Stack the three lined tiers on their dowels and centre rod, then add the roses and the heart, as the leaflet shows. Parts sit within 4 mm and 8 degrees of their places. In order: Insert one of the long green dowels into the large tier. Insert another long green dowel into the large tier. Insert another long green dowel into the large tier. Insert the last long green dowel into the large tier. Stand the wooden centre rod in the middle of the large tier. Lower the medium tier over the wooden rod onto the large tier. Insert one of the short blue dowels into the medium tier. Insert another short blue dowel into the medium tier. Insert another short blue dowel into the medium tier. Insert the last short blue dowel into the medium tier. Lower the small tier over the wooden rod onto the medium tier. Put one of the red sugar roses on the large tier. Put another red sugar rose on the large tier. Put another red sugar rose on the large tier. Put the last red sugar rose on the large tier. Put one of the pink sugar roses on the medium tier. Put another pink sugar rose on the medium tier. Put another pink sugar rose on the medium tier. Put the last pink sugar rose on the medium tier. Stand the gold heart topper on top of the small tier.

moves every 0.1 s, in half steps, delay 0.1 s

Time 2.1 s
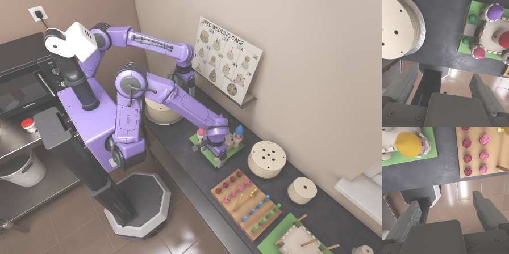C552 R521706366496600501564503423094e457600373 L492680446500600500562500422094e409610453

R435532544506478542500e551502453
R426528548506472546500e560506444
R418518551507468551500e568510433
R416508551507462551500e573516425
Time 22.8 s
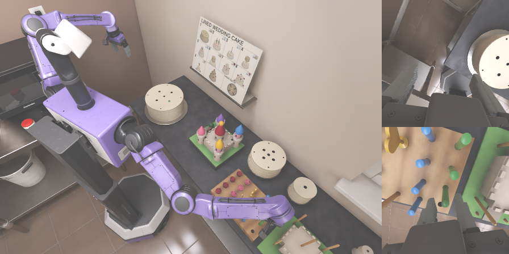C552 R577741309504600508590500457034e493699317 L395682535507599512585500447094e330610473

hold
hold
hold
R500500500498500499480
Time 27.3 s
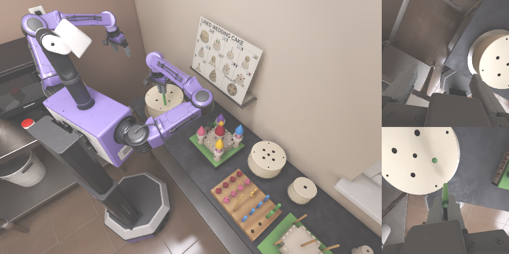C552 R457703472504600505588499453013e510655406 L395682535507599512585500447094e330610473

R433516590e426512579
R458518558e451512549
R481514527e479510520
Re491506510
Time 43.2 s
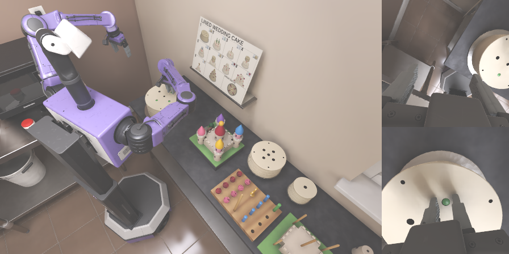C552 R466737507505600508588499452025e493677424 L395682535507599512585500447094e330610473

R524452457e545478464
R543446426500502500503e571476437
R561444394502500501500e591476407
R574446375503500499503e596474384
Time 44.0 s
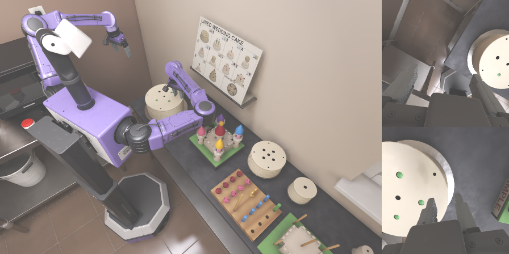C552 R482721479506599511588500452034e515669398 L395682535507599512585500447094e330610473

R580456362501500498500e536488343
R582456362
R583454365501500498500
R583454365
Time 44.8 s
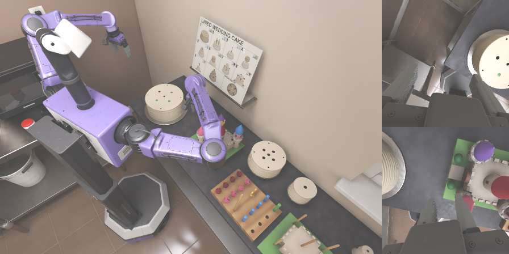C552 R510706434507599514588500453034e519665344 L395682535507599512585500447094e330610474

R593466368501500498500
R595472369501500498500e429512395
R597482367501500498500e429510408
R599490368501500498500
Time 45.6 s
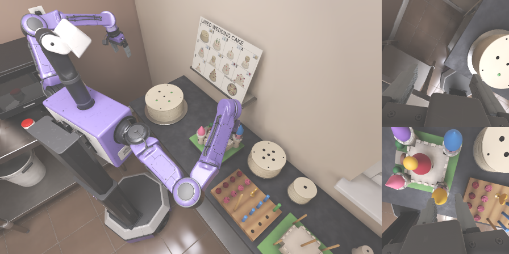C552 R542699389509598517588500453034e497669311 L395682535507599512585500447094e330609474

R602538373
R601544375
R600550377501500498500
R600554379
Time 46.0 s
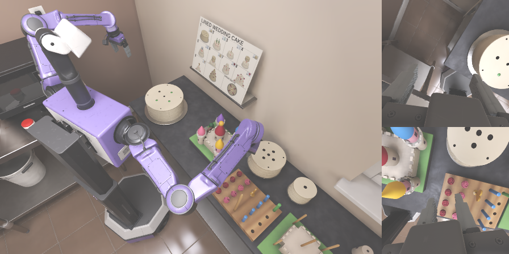C552 R559705368509598518588501453034e492673307 L395682535507599512585500447094e330609474

R599560381
R599564383
R598570384
R597574388
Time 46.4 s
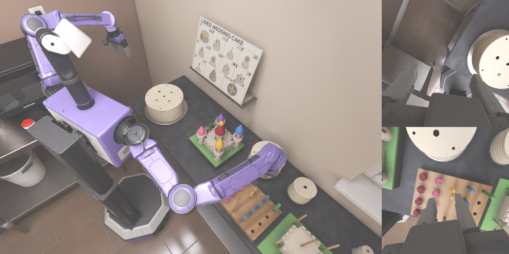C552 R576715348509598519588501453034e494675309 L395682535507599512585500447094e330609473

R591578393
R584578403499502497500
R561568427
R540552454
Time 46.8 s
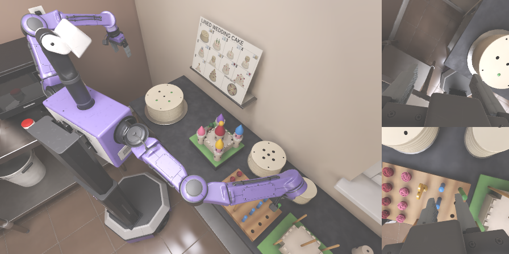C552 R592728330508598519588502453034e503674318 L395682535507599512585500447094e330609473

R520530477
hold
hold
hold
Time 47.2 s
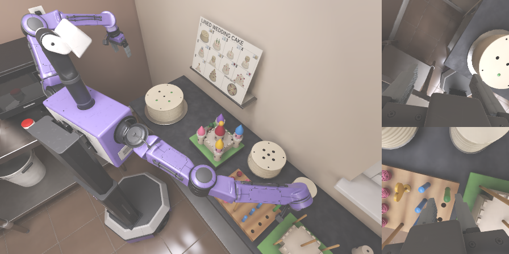C552 R597735325509598519588501453034e509672325 L395682535507599512585500447094e330609473

hold
R501512498
R501524498
R501534498501500498500
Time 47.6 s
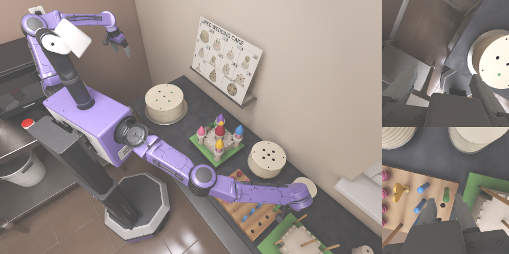C552 R597736324509598518588500453034e509672325 L395682535507599512585500447094e330609473

R501534498
R501524498
hold
hold
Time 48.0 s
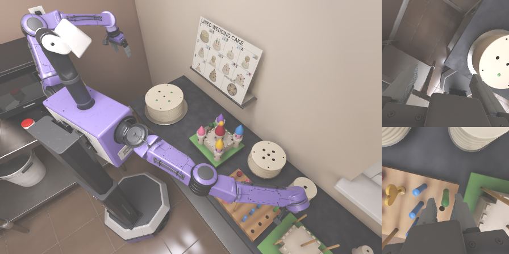C552 R597741324510598519588500453034e510673326 L395682535507599512585500447094e330609473

R500498500500500500486
hold
hold
hold
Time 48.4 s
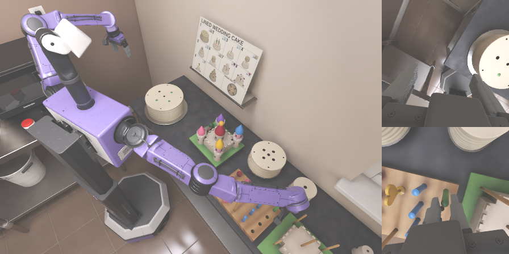C552 R597741324510598519588500453020e510673326 L395682535507599512585500447094e330609473

R500500500500500500480
hold
hold
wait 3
R499482502
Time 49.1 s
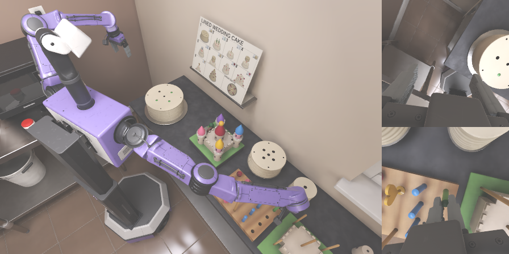C552 R597741324510598519588500453013e510673326 L395682535507599512585500447094e330609473

R497460503
R493420508500498500500
R488388517
R473368538500496500500
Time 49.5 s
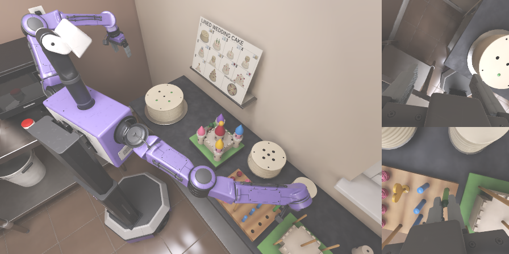C552 R597733325510598519588500453012e508673324 L395682535507599512585500447094e330609473

R460366561500494500500e469510465
R444376583500492500500e467510464
R433390598499490502500e475506473
R425406610499490502500
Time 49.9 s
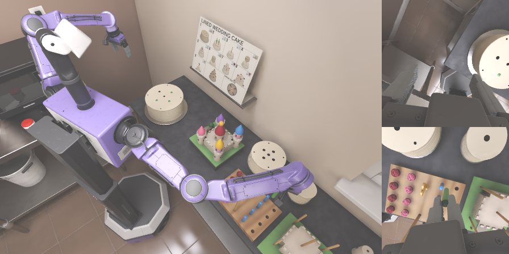C552 R590711335511598519590499456012e503674317 L395682535507599512585500447094e330610473

R418418619501488503500
R414430624501488503500
R409438626501488503500
R407448628501488503500
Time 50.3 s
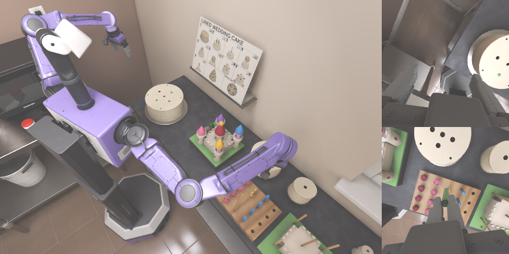C552 R576697355510598519592498461012e499673314 L395682535507599512585500447094e330610473

R404452629501488503500
R403460631501488503500
R400464629501488503500
R396470628501488503500
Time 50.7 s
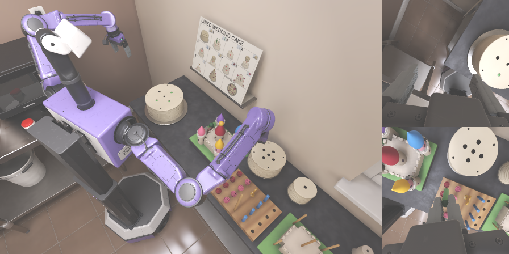C552 R561688376509598520594498467012e499671314 L395682535507599512585500447094e330610473

R392474627501490503500
R389480624501490503500
R385486623501492503500
R382492620501492503500
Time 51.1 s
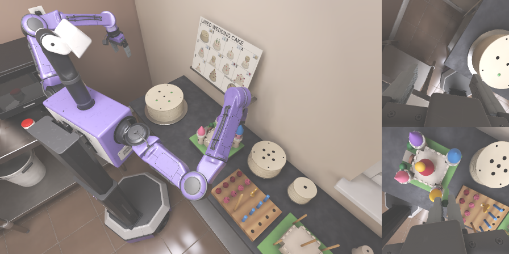C552 R543684397508598520596498472012e504668318 L395682535507599512585500447094e330610473

R379500616
R377506614499494502500
R375512613
R376518611501496503500
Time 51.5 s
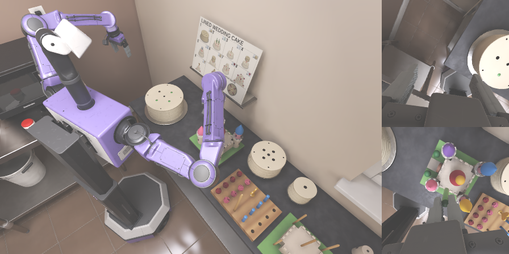C552 R522684416507598520597498475012e511665327 L395682535507599512585500447094e330610473

R378524612501496503500
R379526615
R382528618
R387528621501498503500e525486651
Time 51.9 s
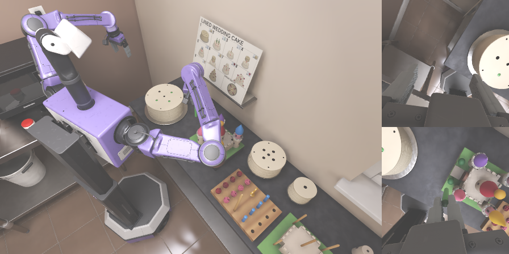C552 R502687435506598520597499477012e519662345 L395682535507599512585500447094e330610473

R391528625
R392528627501496503500
R396526628e482490662
R398526629e468496658
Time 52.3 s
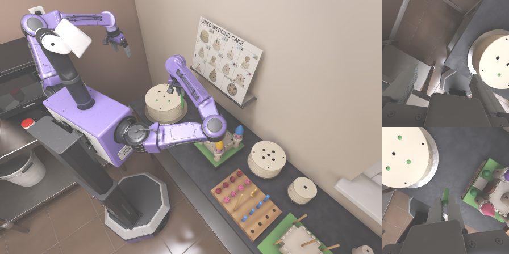C552 R484692456505598520598499478012e522659371 L395682535507599512585500447094e330609473

R399526631500496500500e452498657
R403526633e440500647
R404526635502496501500e428504639
R407528634e416508631
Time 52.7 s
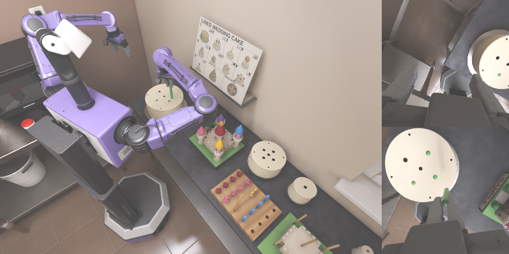C552 R467696478505598520598499480012e515658398 L395682535507599512585500447094e330610473

R407532634502496501500e403514624
R410534629e397518610
R420536617e395522597
R440536588502498501500
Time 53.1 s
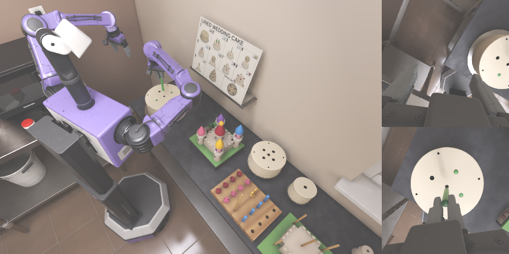C552 R452700501505598520598499482013e499659419 L395682535507599512585500447094e330610473

R463534557
R483524526
hold
hold
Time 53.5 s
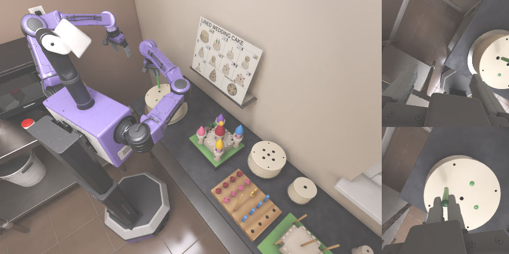C552 R446705511504598521598499482013e488662428 L395682535507599512585500447094e330610473

hold
hold
R497512497502500501500
R496524492504500499500
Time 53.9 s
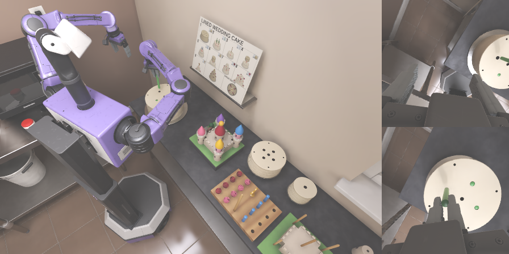C552 R446706511504598521598500482013e487663428 L395682535507599512585500447094e330610473

R497532491
R499534491504500499500e513524494
R499536496
R499542497
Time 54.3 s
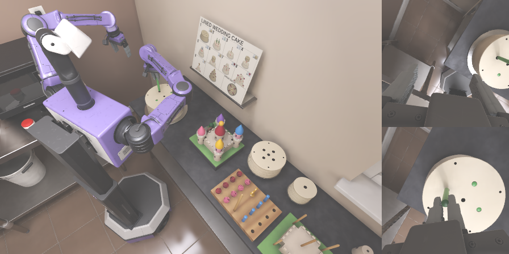C552 R445711509504597523598500482012e489665427 L395682535507599512585500447094e330610473

R500558500
R500584500e501542498
R501600503e499554497
R499594502e497554497
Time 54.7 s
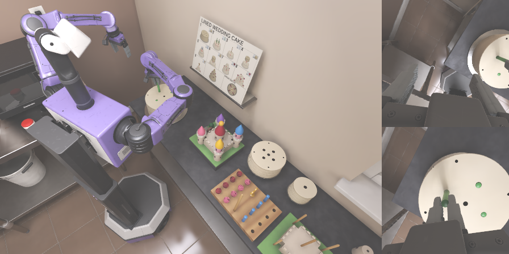C552 R445721509504597523598500482012e490670427 L395682535507599512585500447094e330609474

R501580498
R499562497
R500536500
R500518500
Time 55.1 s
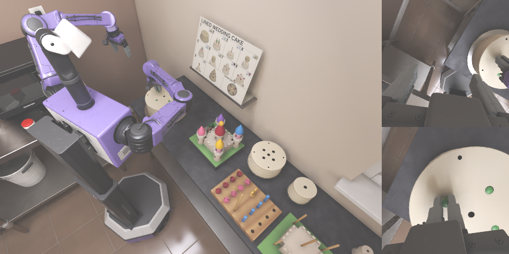C552 R445735509504597524598500482012e489677427 L395682535507599512585500447094e330609473

hold
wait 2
R500498500500500500513
hold
hold
